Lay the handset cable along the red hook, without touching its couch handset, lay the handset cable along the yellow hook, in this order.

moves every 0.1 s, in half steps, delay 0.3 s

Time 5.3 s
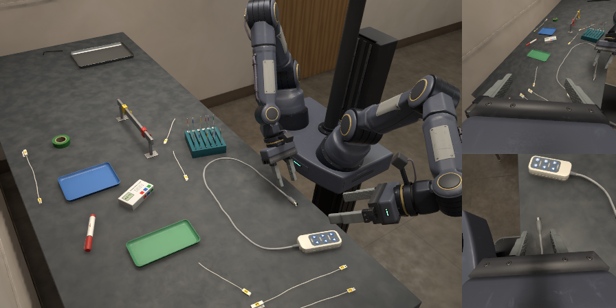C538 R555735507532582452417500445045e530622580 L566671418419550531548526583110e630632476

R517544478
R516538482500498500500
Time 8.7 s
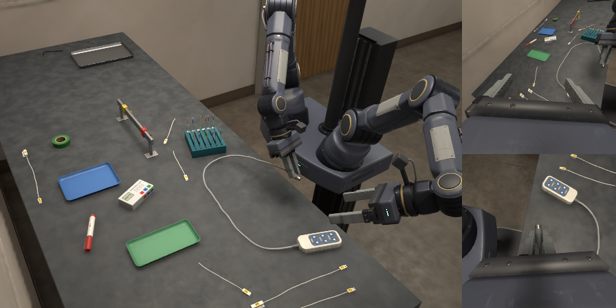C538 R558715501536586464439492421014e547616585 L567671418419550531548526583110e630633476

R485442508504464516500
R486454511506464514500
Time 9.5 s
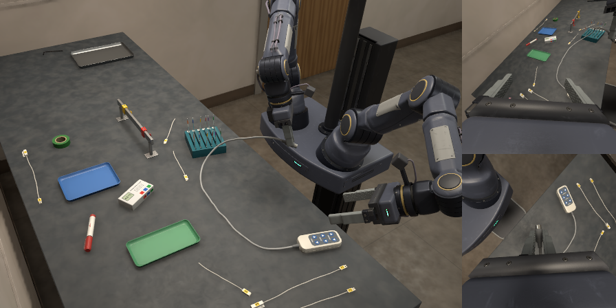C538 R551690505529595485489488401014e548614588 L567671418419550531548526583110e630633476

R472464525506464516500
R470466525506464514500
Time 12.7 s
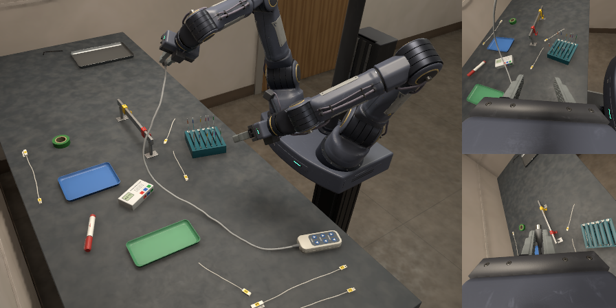C538 R449659568445568548583547528014e529615602 L514693517437563545570521568059e618619492

R444546579509490496500 L443520590499504498497
R449550575509492496500 L444518586499504498500
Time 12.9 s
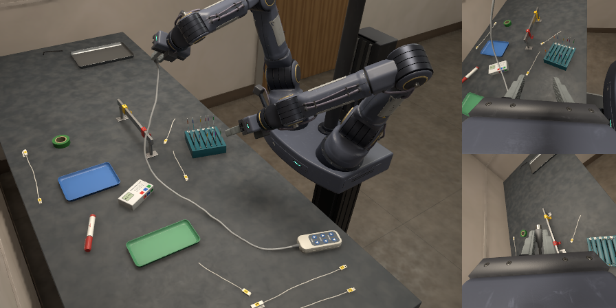C538 R443660575443565551582546533014e528615604 L509695524439564546571520567059e614620490

R454554572509492496500 L444518584499504498496
R457558569509492496500 L445520582499504498500
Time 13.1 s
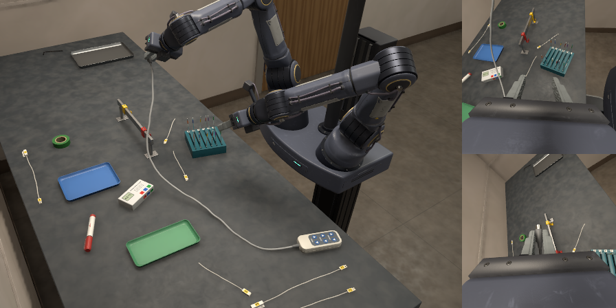C538 R435666585442563552582543539014e525616608 L502698536441565547573520565052e600621490

R462558566507492498500 L448518579499504498497
R467560565507492498500e482510499 L448518579499504498500
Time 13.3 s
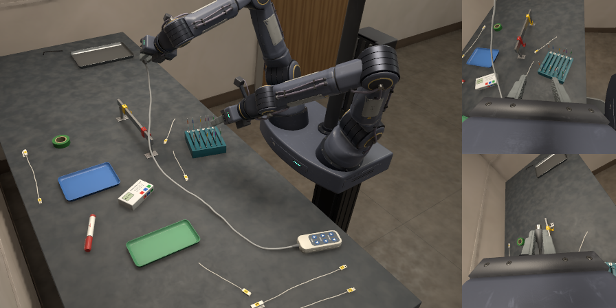C538 R431670591442563552581541542014e524616609 L497699543442566548574519564052e595622492

R472556561507494498500 L452516572499504498500
R485536537 L471510544
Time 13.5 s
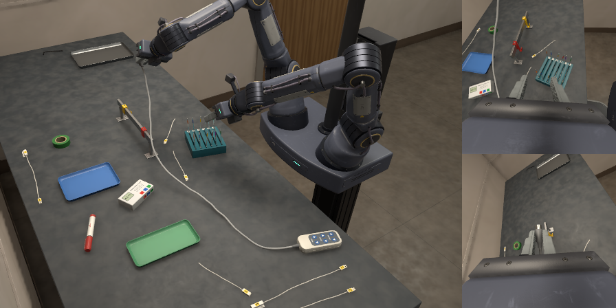C538 R426676598441562552580538546014e522617610 L491702551443567548575518563048e586622496

L489502516
hold
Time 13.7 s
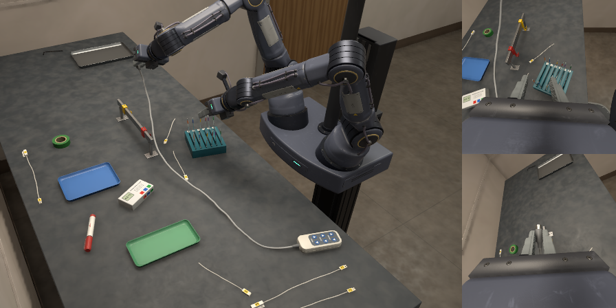C538 R421684607440561552579535549014e520618610 L484704562446568549577517561045e574624504

hold
hold
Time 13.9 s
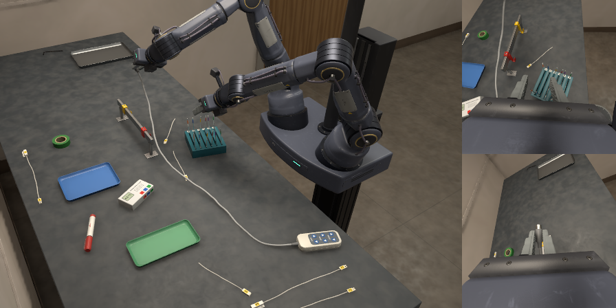C538 R419687610440560553579534550014e519619610 L481705566446569549578517561045e573624506

hold
R502498499 L502498499
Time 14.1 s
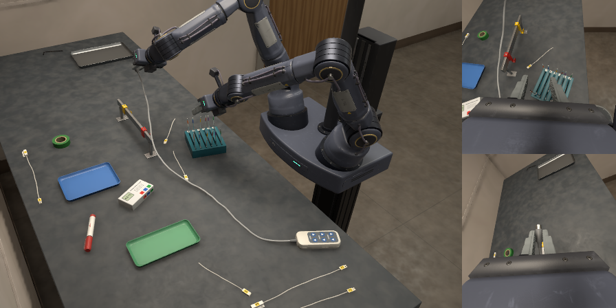C538 R419687610440560553579535550014e519619610 L481705566446568549577517561045e572624506

R503496497 L503496497
hold
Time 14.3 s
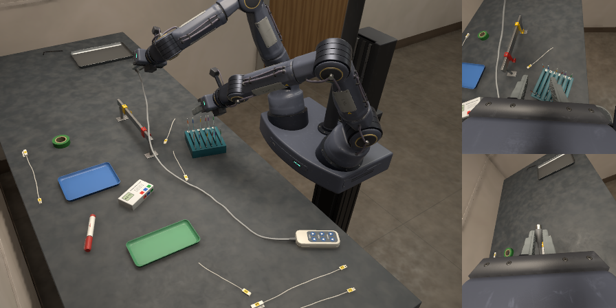C538 R419687610440560553579535550014e519619610 L481705566446568549577517561045e572624506

L502498499
hold
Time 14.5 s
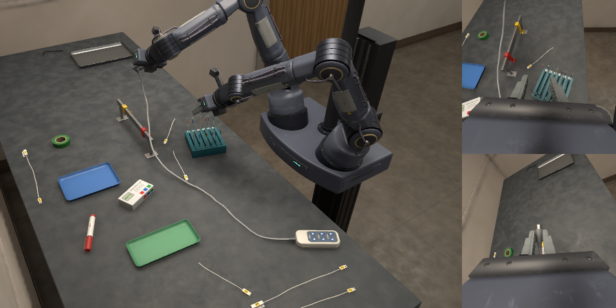C538 R419687610440560553579535550014e519619610 L481705566446568549577517561045e572624506

hold
hold
